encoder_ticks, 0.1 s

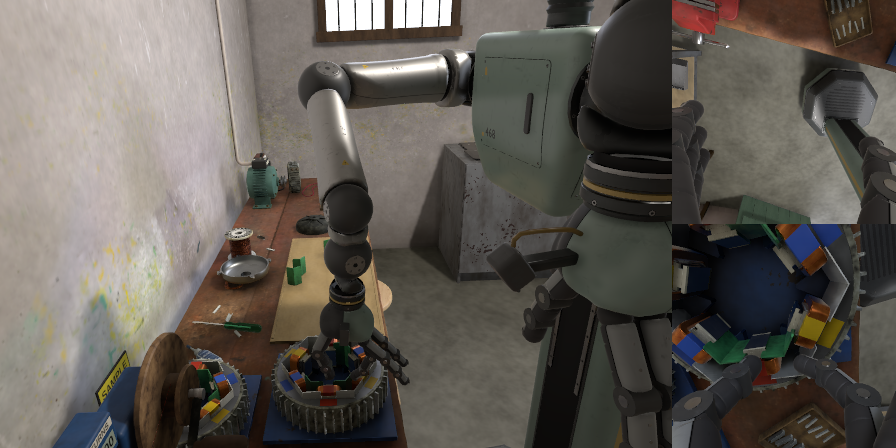R joints 94 -6 -123 92 -58 -1 23, 434 61 105, 5 -2 -100, -97 25 -5, 27, tips 0 -29 148, 23 103 129, 0 16 146, -23 102 129. L joints 18 137 -20 135 -58 32 -141, 304 451 399, 0 0 -100, 0 -100 0, 126, tips 0 76 145, 23 -74 147, 0 -74 147, -23 -74 147. Torso joints 812. Base. Camera 529 684 649, -13 -92 -38, -99 16 -4
3112,1979,646,3100,1394,2042,2308,27,0,-29,148,23,103,129,0,16,146,-23,102,129,2249,3606,1815,3587,1393,2413,439,126,0,76,145,23,-74,147,0,-74,147,-23,-74,147,812,0,0,2048

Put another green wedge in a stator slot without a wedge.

3132,1999,662,3127,1379,2049,2327,19,0,-19,145,23,103,129,0,16,146,-23,102,129,2251,3606,1813,3589,1393,2412,440,126,0,76,145,23,-74,147,0,-74,147,-23,-74,147,813,0,0,2048
